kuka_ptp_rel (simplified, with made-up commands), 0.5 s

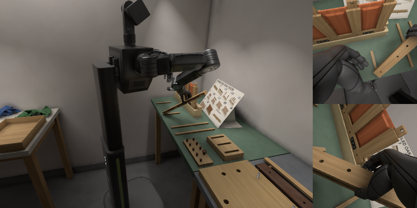R joints 96 17 -129 118 26 -65 101, 456 -10 176, 16 -11 -98, 90 43 10, 38, tips 9 13 104, 17 63 106, 3 63 105, -11 63 102, -23 70 92. L joints 99 66 -107 108 108 -66 48, 439 221 294, -57 -41 -71, -80 8 60, 40, tips 13 -13 105, 18 -65 106, 4 -66 106, -11 -66 102, -23 -68 92. Torso joints 923. Base. Camera -271 -905 640, 44 81 -39, 88 -48 0

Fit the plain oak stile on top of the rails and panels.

R: PTP_REL {A1 8.73, A2 -2.53, A3 1.35, A4 3.40, A5 3.19, A6 8.69, A7 -13.41}
R: GRIP(22.8)
R: SET_thumb({thumb_x 1.4, thumb_y 0.6, thumb_z 0.4})
L: PTP_REL {A1 -7.33, A2 -8.10, A3 -0.18, A4 -10.60, A5 13.21, A6 0.84, A7 4.06}
L: GRIP(40.1)
SET_torso({t1 3.1})
